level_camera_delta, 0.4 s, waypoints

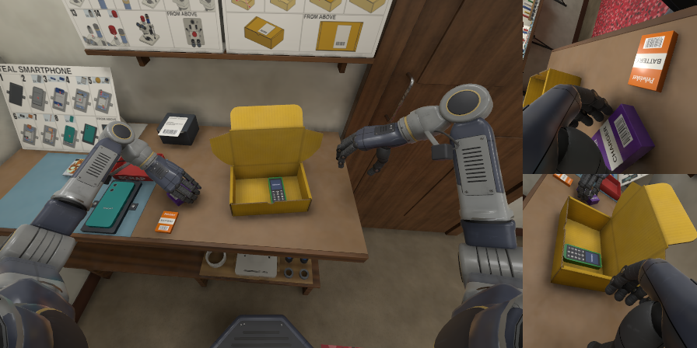R 250 420 377, -5 100 2, -93 -6 36, 60, tips 15 9 124, 21 84 126, 4 84 125, -13 85 122, -28 87 109. L -255 569 403, 22 94 26, -76 0 65, 78, tips 15 0 125, 21 -94 125, 4 -93 125, -12 -94 121, -28 -95 107. Base. Head 0 50. Camera 586, 0 77 64, 100 0 0

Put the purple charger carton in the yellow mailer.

R500500500500500500499t500501500i500500500m500500500r500499500 L500500500500500500486t500493500i500510500m500509500r500511500l500510502 B500500500
